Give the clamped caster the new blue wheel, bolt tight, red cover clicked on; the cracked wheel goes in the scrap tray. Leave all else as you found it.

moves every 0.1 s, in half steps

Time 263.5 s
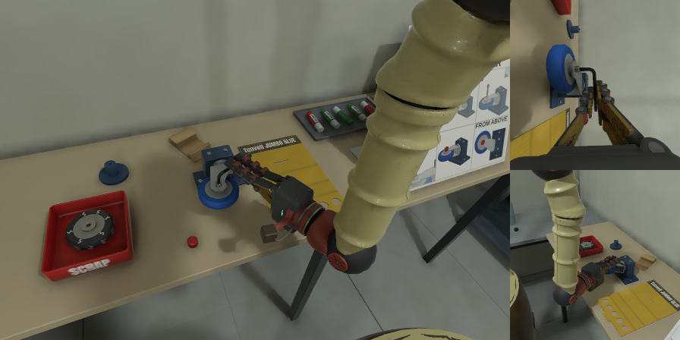C546 R499613358432506573496400504005e546505308

R504496482500536500500
R504498482501534502500
R502498482500534500500
R501498480498534501500
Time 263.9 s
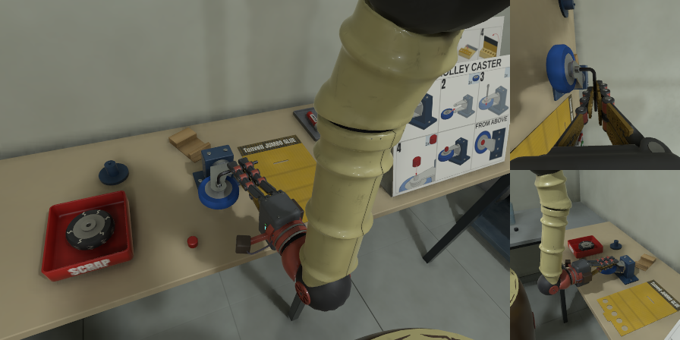C546 R501613355454506589497400505005e529505301

R501498478498536501500
R500498477499536503500
R498498477499536503500
R497498475498536501500
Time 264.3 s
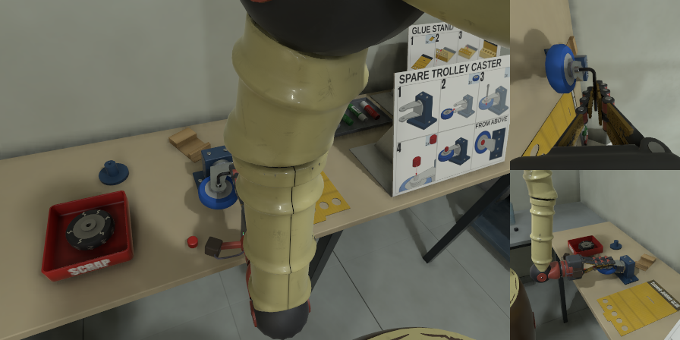C546 R501613352480506598498400505005e510505289

R497498474498534501500
R496498472499528503500
R495498474501520502500
hold
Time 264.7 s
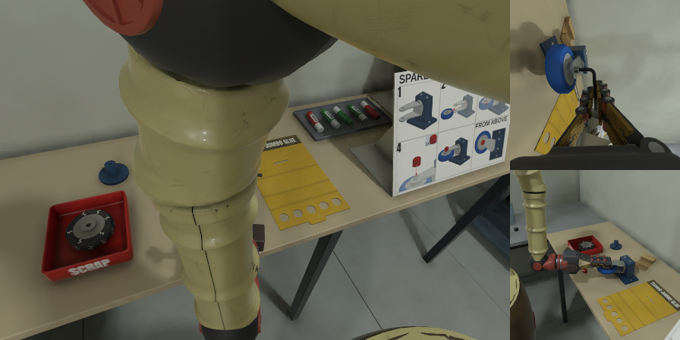C546 R501613350503506600499400506005e500504280

hold
R497498486499498503500
hold
hold
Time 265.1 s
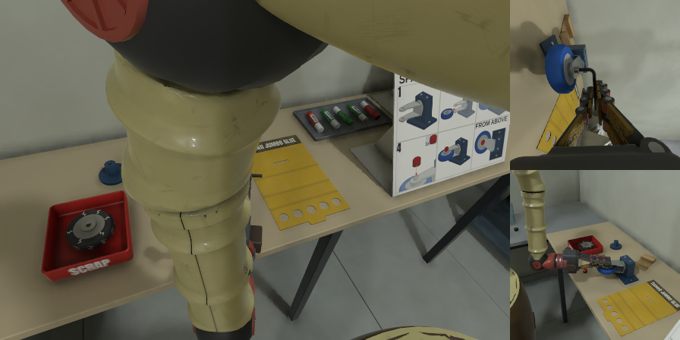C546 R501613350504506600500400506005e499504279

R496498484500502500500
R496498482500506500500
R495498481501508502500
R495498481501506502500
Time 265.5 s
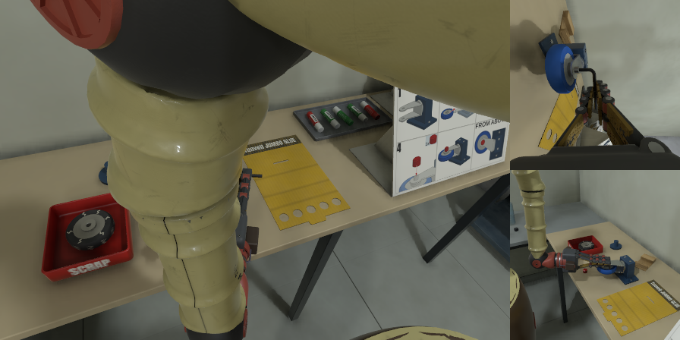C546 R501613349509506599499400506006e498504278

hold
R496498484499500503500
hold
hold
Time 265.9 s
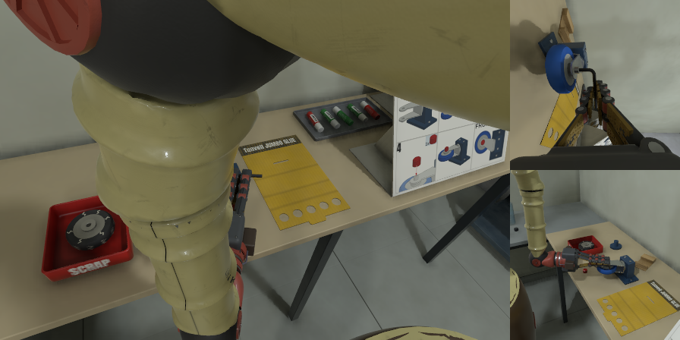C546 R501613349510506599500400506006e497504277

R496498484501504502500
R496498482501508502500
R496498482501510502500
R495498481499508503500
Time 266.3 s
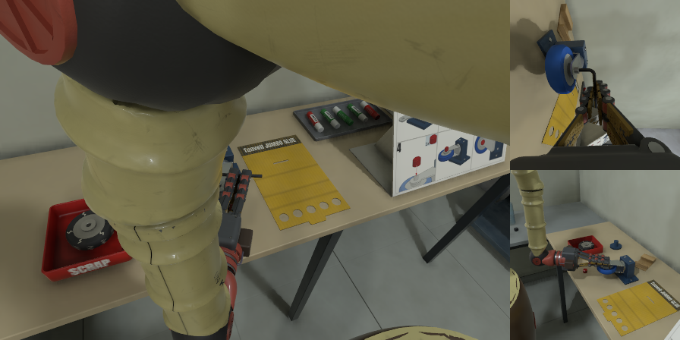C546 R501613349515505599500400505006e495505276

hold
hold
hold
R495498481501506502500
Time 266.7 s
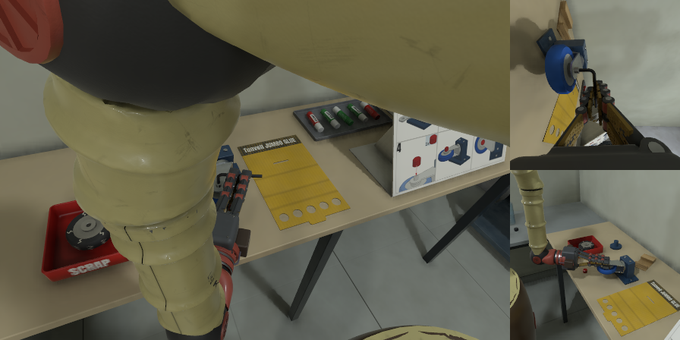C546 R501613348517506598500400506006e495504275

R494498479501508502500
R494498479501508502500
hold
hold
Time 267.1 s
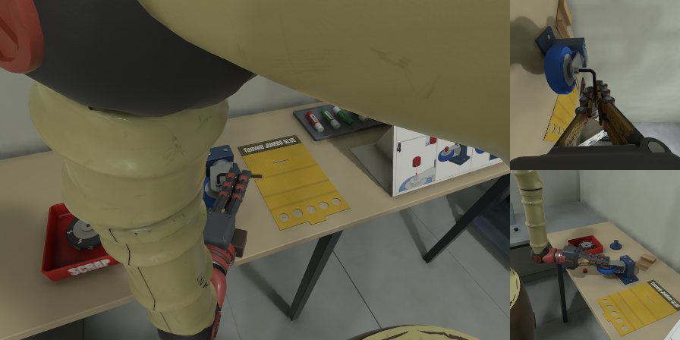C546 R500613348521505598499400506006e494505275

R500498487
R502498495
R502498495
R502498495499502504510
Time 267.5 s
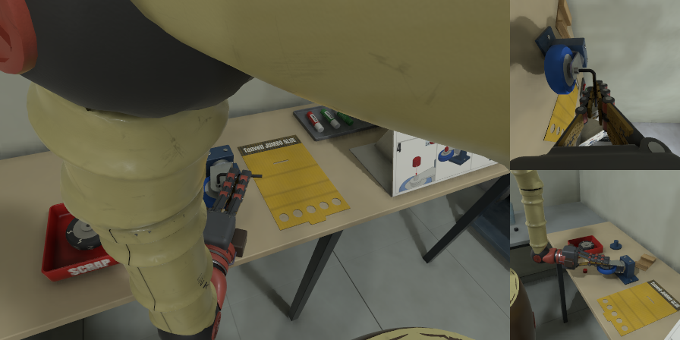C546 R500613348521506598499400506006e494505275

R502498495499502504507
hold
R502498493501500502500
hold
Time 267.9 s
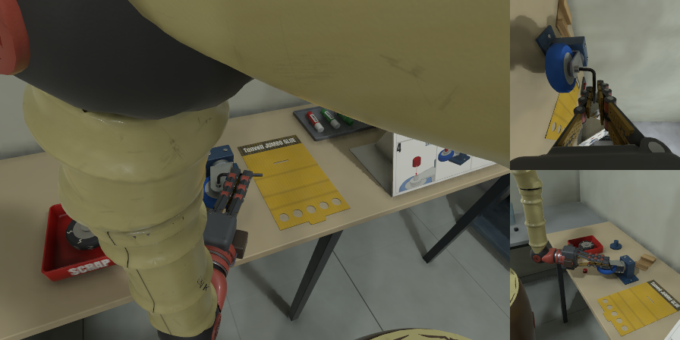C546 R501613347521506598500400506013e494504275

hold
R499498504
R502496506500490500500
R503496508500480500500
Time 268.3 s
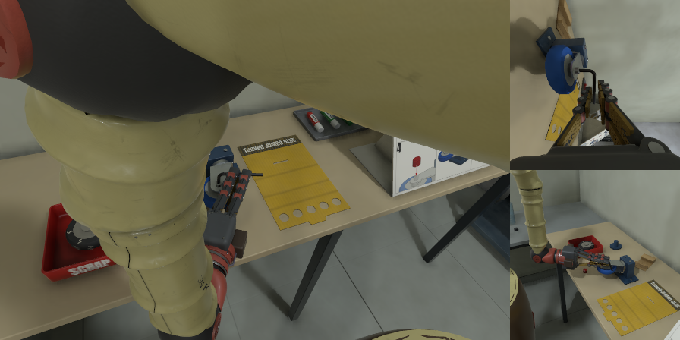C546 R500613348519506598501400506013e495505276

R506496511502472499500
R506496511502468499500
R506498511500466500500
R504496511500468500500
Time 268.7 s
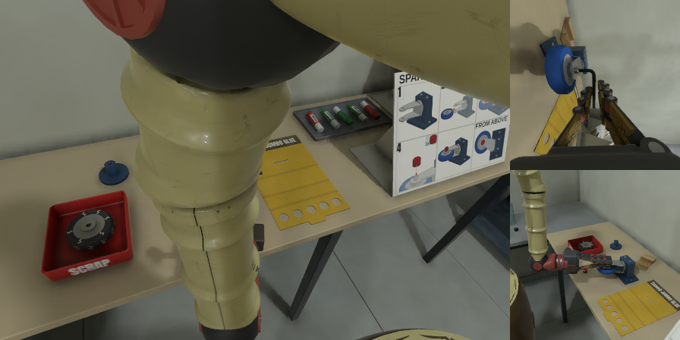C546 R501613351498506600499400506013e502504282

R505496509501474497500
R504496505502480499500
R503496501500488500500
hold
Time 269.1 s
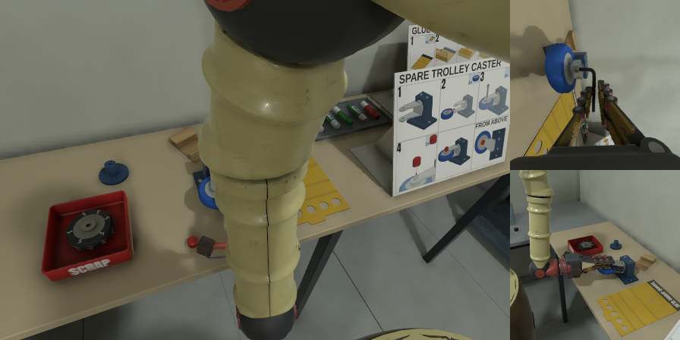C546 R501613352484506599498400506013e509505288

hold
hold
hold
hold
hold
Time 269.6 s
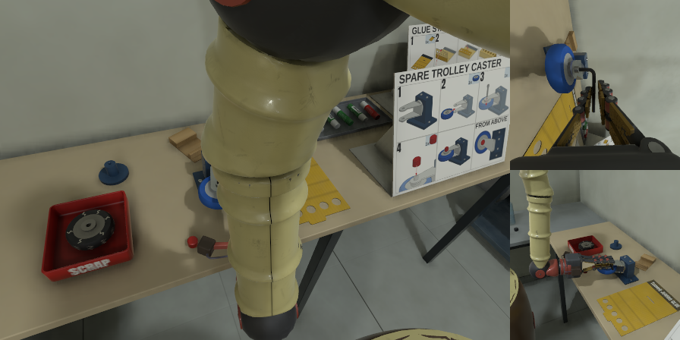C546 R501613352483506598497400506013e509504288

R504496499
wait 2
R504498499
hold
R504498499500500500487
R502496499
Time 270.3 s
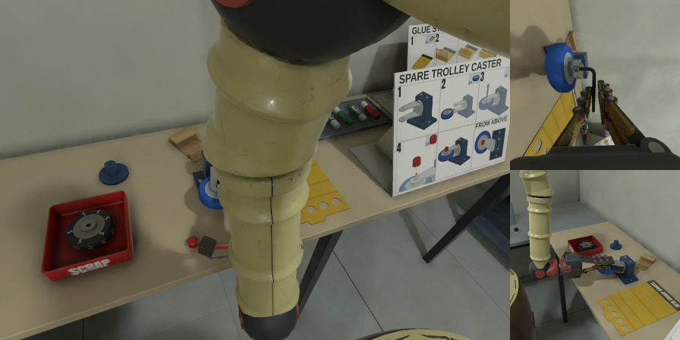C546 R502613352483506598497400506013e509505288

hold
hold
hold
hold
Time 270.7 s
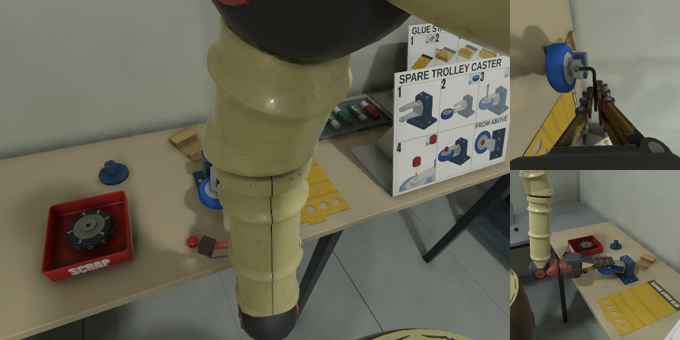C546 R502613352483506598497400506006e509504288

hold
hold
hold
hold
